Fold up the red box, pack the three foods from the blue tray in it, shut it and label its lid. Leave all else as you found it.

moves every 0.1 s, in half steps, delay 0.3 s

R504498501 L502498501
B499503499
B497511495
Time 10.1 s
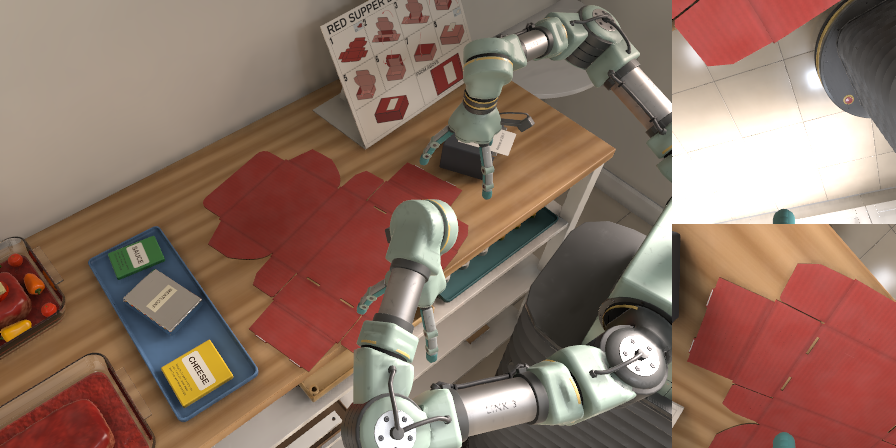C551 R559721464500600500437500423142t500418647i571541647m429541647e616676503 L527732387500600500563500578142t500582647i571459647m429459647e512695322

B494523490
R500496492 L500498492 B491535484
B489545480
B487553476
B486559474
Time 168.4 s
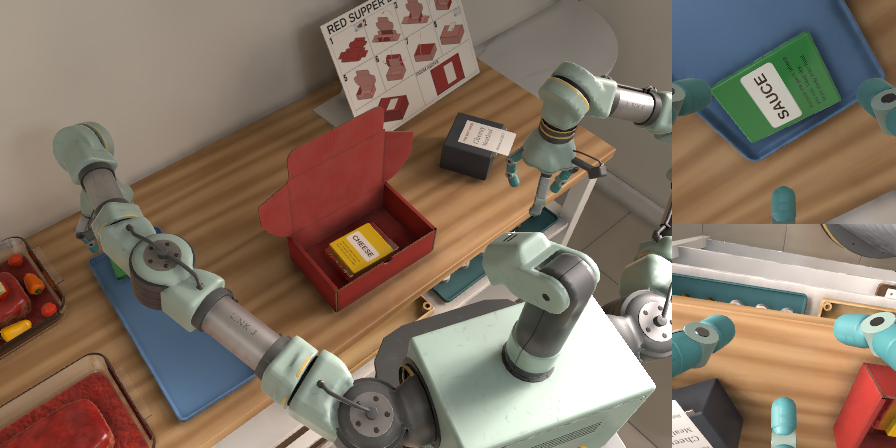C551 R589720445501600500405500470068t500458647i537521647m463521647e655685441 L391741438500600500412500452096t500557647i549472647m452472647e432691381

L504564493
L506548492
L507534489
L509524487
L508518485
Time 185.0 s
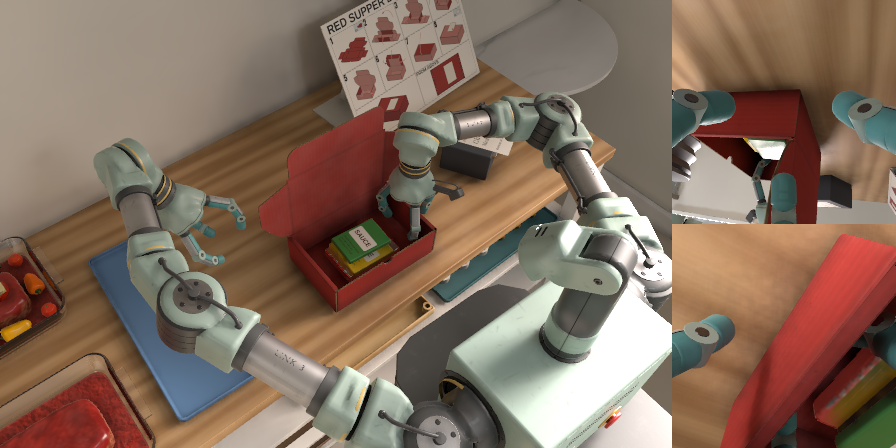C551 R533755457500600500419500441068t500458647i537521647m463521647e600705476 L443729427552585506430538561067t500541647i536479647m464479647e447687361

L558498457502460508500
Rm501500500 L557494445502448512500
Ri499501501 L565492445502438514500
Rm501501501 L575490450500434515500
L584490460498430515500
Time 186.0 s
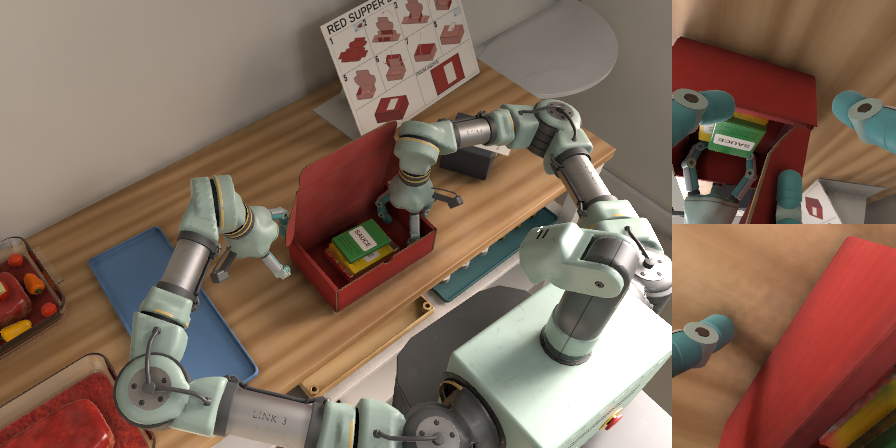C551 R533759457499600500419499441068t500458647i537520646m463520646e601709476 L469729418526591531403525507065t500541647i536479647m465484646e438693335

L572496533500428506500m497490500
Ri498503502m502503502 L566498541499426504500m498492500
Ri498503502 L554498542499434502500
L534498530500456500500
Ri498503502 L517498516500478500500m499498500
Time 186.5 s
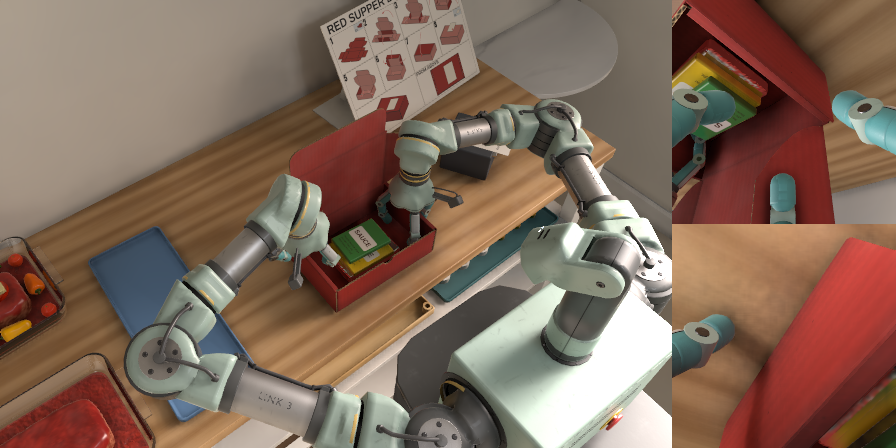C551 R533759457499600499419499441068t500458647i537520646m463521646e601709476 L484728421502593538412519457068t500541647i536479647m463477647e440688343

Lm499499500
Lm499500500
Lm499501500
Rm502502500 Lm499502500
Ri498503501
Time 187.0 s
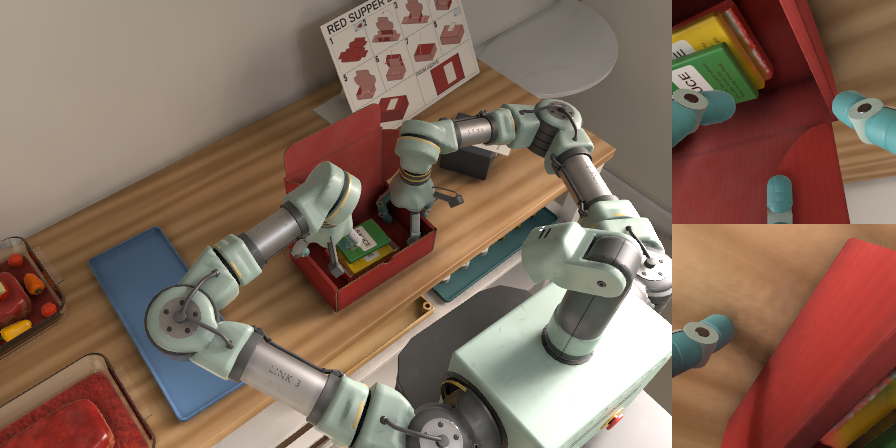C551 R533759457499600499419498441068t500458647i537521647m463521647e601709476 L489728426492593537425519437069t500541647i536479647m463475647e445684355

L500500500m499502500
hold
Rm503502500 Lm500501500
hold
Lm500501499
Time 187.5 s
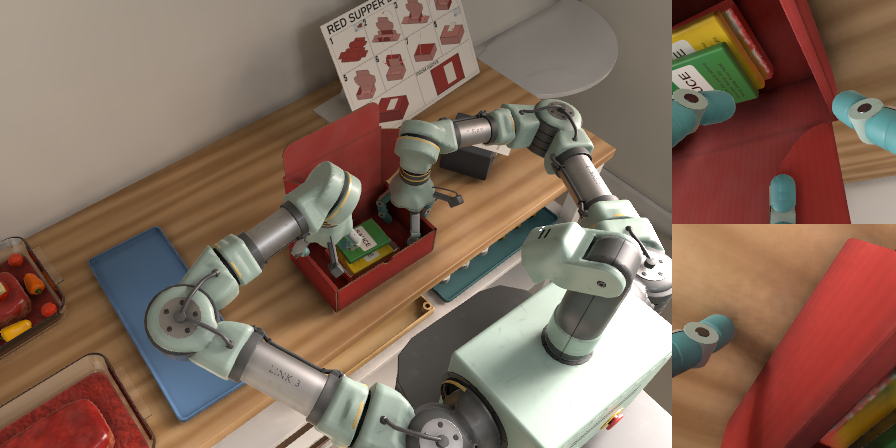C551 R533759457499600499419498441068t500458647i537521647m463521647e601709476 L489728426492593537425519437068t500541647i536479647m463478647e445684355

hold
hold
Rm503501501 Lm500499500
hold
hold
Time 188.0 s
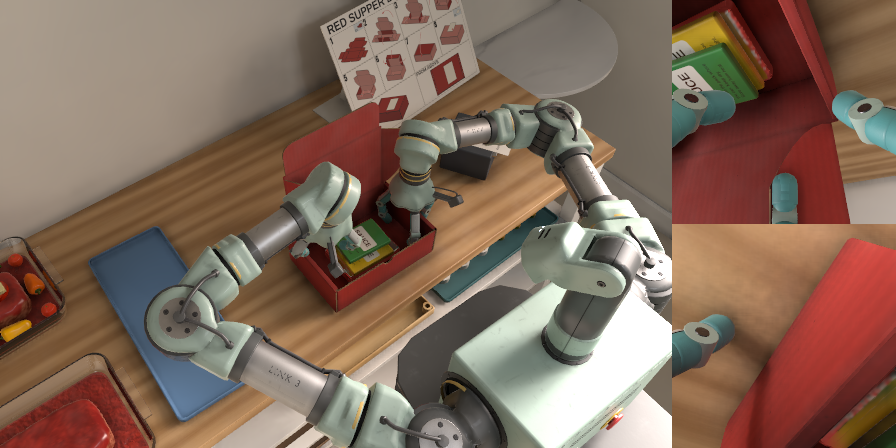C551 R533759457499600499419498441068t500458647i537521647m463521646e601709476 L489728426492593537425519437067t500541647i536479647m464480646e445685355

Lm499499501
hold
Ri497503501m504501500 L492498494500512500500m499498501
L472498477498538501500
L451498461498566499500
L432500456499582496500
L420500463500588492500
L412500478503588489500
L408498480505580488500
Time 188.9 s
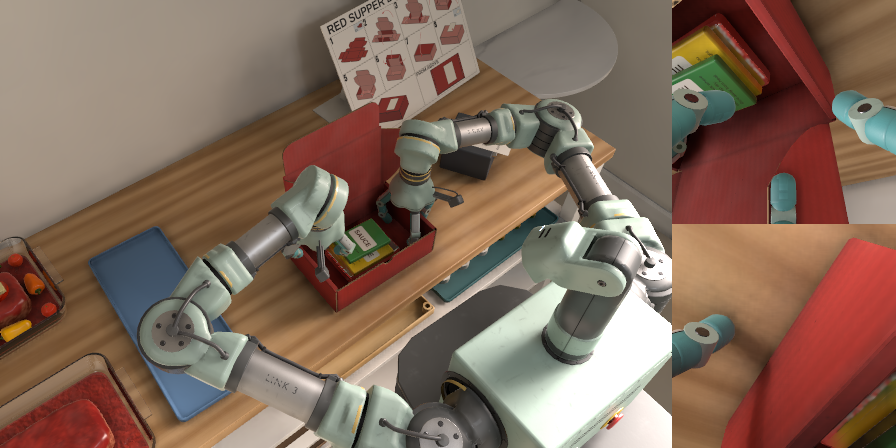C551 R533759457499600499419498441068t500458647i537521647m463521647e601709476 L486728423498593537415518450068t500541647i536479647m464478647e442686349

L406486459503556491500m500501500
L415478440
L444478446
hold
Ri496504501
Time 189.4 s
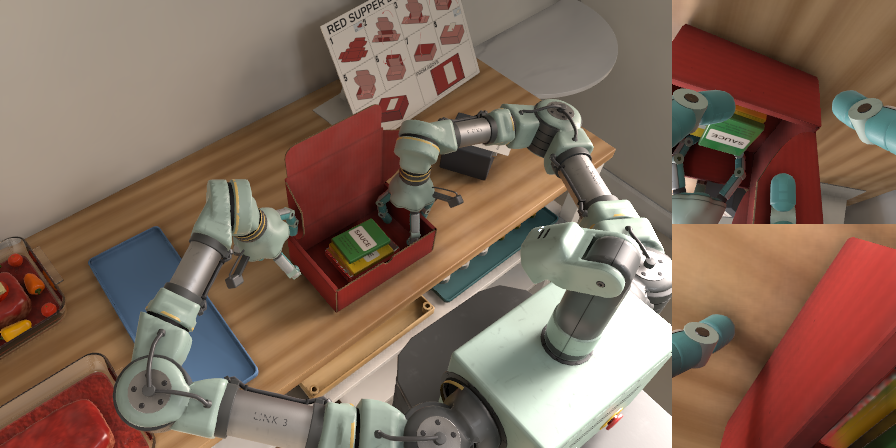C551 R533759457499600499419498441068t500458647i537521646m463521646e601709476 L469728417525591532403526504068t500541647i536479647m463478647e437693332

hold
Rm503501501
hold
R502516499m502500501
R502504499 L510500497495494504500
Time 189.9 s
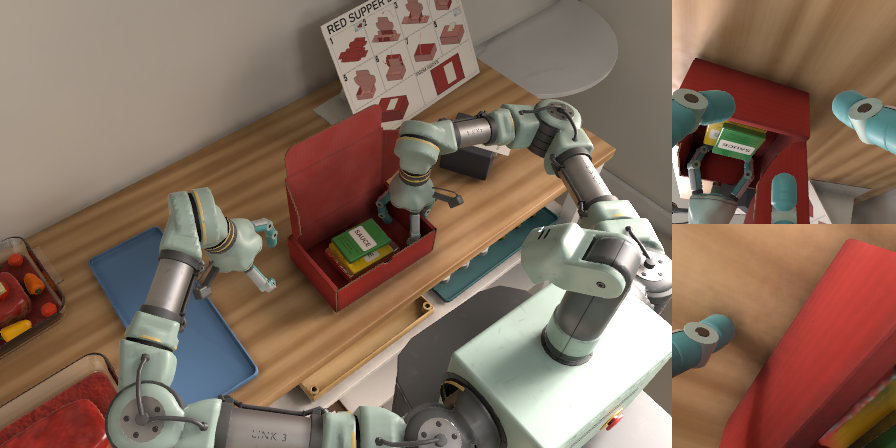C551 R533759457499600499419499441067t500458647i536521646m464522646e601709476 L462726410527591531404526508068t500541647i536479647m463479647e437693325

R502468499 L530508487481478512500
R502428499m501500501 L553516476463460522500
R504390501i500501500m500499500 L571522466450446530500
R513376502500492500500i502497500m498499500 L581522470448440530500e525440591
R536386514500472500500i503497499 L586524495459436523500e530456608
R558406526500448500500 L589526525470432513500
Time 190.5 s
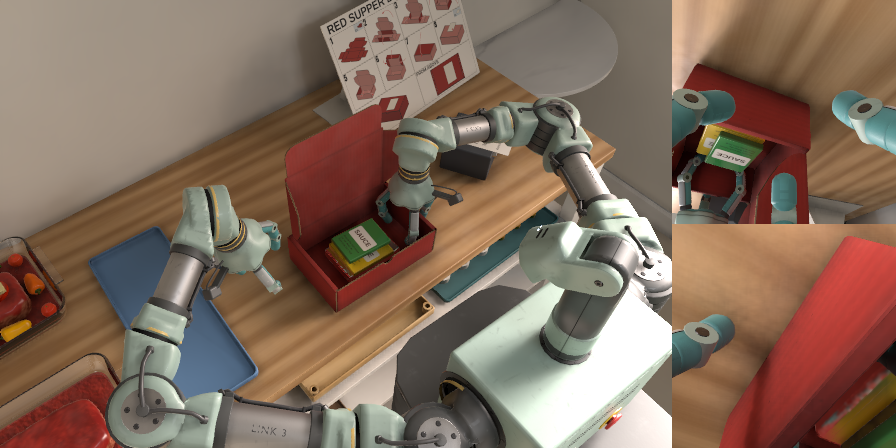C551 R533755457500600500419500441066t500458647i534524647m466522647e600706476 L464728408520595524402522497068t500541647i536479647m463479647e438690328

R575430540500430500500 L589528553483432507500
R581450549497420503500 L584532565492436502500
R574462557493418511500 L570544565498446501500
R560470568486420517500 L550558556500458500500
R540478578478424525500 L527574540502474499500
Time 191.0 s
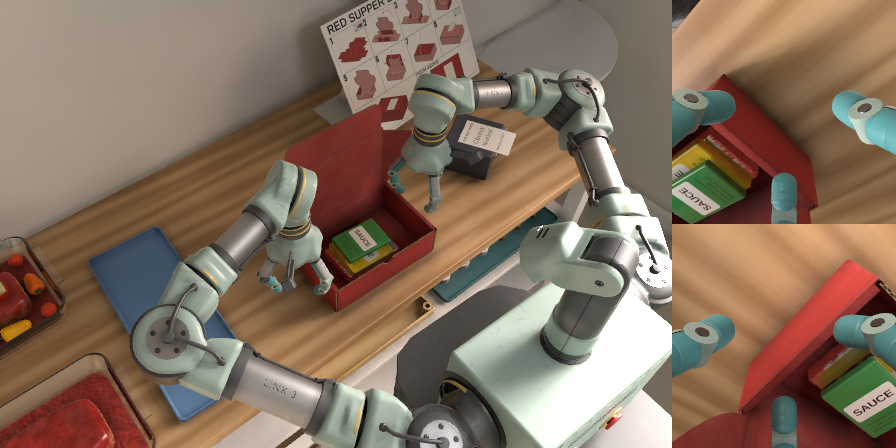C551 R540734461500600500435500424067t500458647i536521646m464521647e607690475 L481733408500600501413501451068t500541647i536479647m463479647e443683348

R522484587470428532500 L506584525
R509490593465432538500 L489586514
R503492595463436538500 L483580505
R502492589465440536500 L485566500
R501492581466444533500 L491554497500500500500
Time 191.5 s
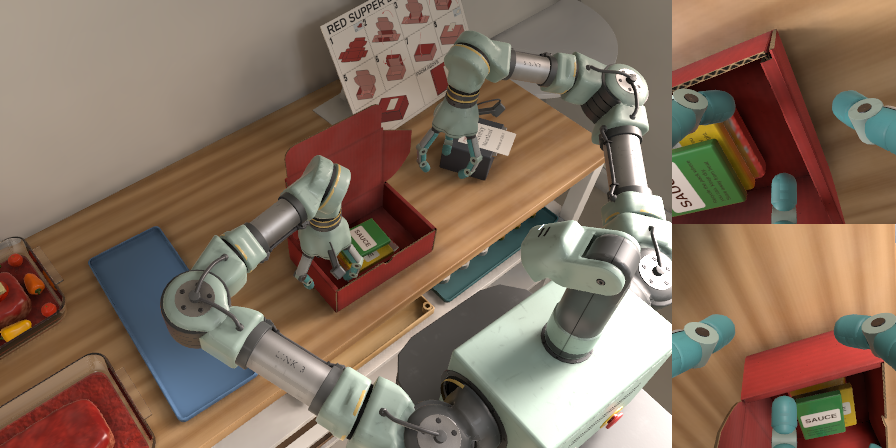C551 R551728475490599486486485402067t500458647i536521646m464521647e624688474 L491746419499600500430499428068t500541647i536479647m463479647e448691363

R499492561475458526500 L497538497
hold
R500496513497490509500
hold
hold
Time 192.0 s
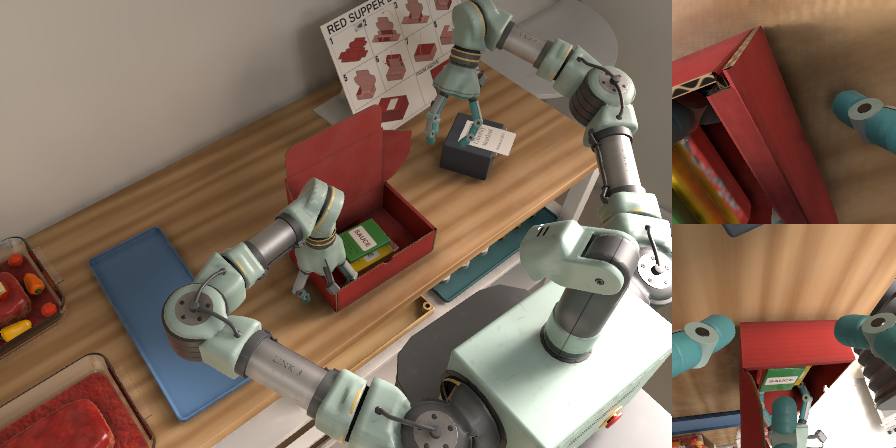C551 R551727491480588457528463411067t500458647i536521646m464521647e618689475 L488758420500600500430500428067t500541647i536479646m464479647e446700363

Lm500499501
Li500498502
hold
R496498495 Li499498502m500498501
R496498493
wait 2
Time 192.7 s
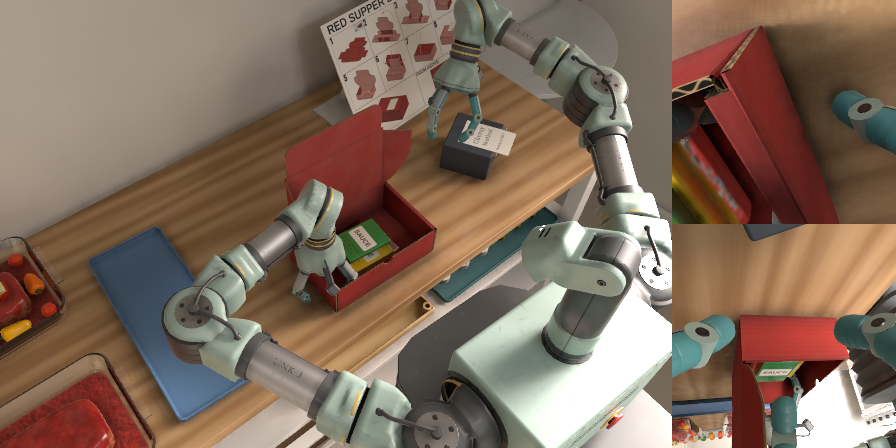C551 R552727494478585452537462415067t500458647i536521646m464521647e615689475 L488759420500600501430501428067t500541647i537480646m464480646e446700363

Li499498502m500498501
Li499497502
hold
R494500500
R464508511
R432516518 Li500497502
R414518492501504498500 Lm501497501
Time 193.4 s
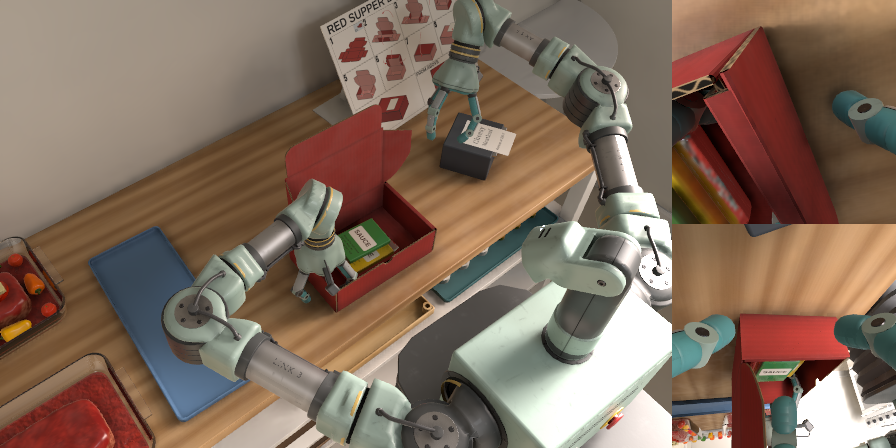C551 R551727494478585452537462415067t500458647i536521646m464521647e615689475 L488759420501600501430501428067t500541647i536480646m463479646e446700363

R420516457501512498500
R457506432506528498500
R497498428510542499500 Li499497502
R523492430513552500500
R529490424514562498500
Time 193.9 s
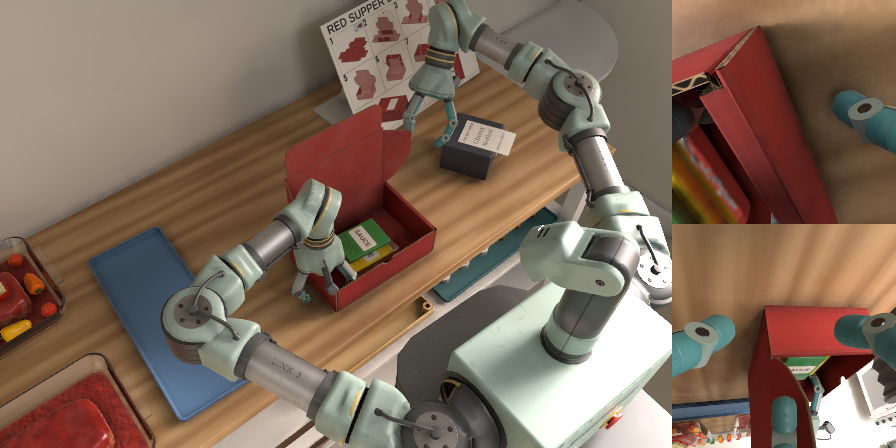C551 R538730492477586453534462414067t500458647i536521646m464521647e604690474 L488759420501600501430501428068t500541647i537479647m464479646e446700363

R523490416513568496500m499501499 Lm500498501
R510490407515574493500e561520496
R497490405514576492500
R481490408512578492500m498505500
R468492414510578493500m497506500 Li500496502
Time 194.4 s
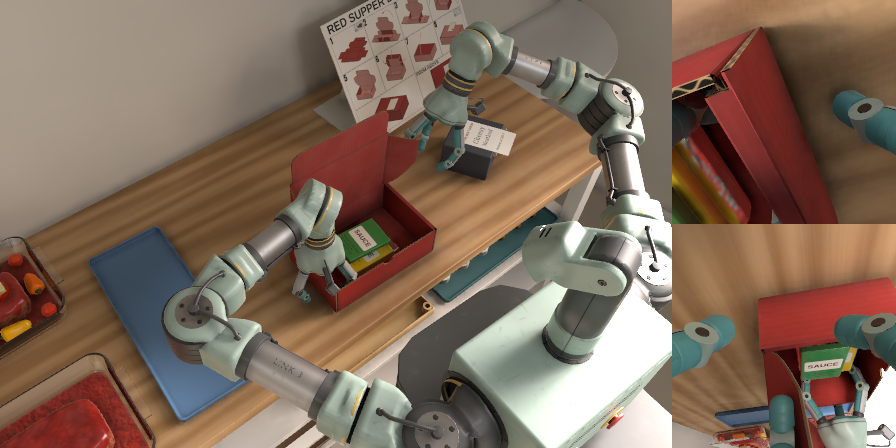C551 R541729478464590474496471404066t500458647i536521646m465518646e625697476 L488759420501600501431501428067t500541647i536480647m463479647e446700363

R458494423509578495500m496507501
R450496431507580496500m496507501
R441498443504580499500m497507501
R440500453502574499500 Lm501497501
R453500470500552500500 Li501496502
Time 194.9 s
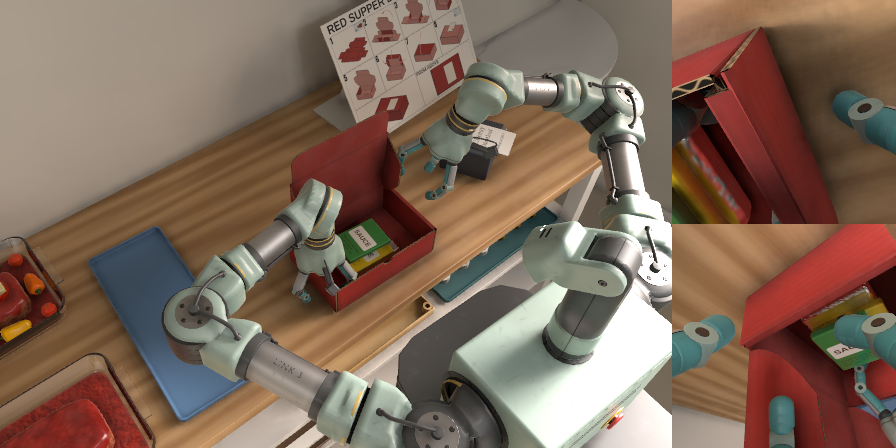C551 R538728463462593500449479417066t500458647i536521646m465518646e624696476 L488759420501600501430501428067t500541647i536479647m463479647e446700363

hold
hold
Rm499502500
Rm499501500 Li500496501
hold
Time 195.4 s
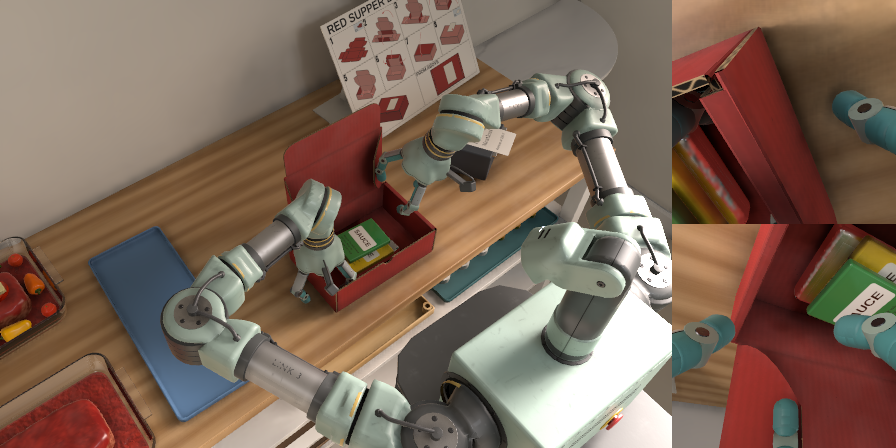C551 R528728455467593518417481447069t500458647i536521646m463523647e608691475 L488758420501600501430501428068t500541647i536479647m464478647e446700363

Rm499500500 Lm501498501
hold
Rm500499500
Li500497501
Lm500499501
Rm500499499
hold
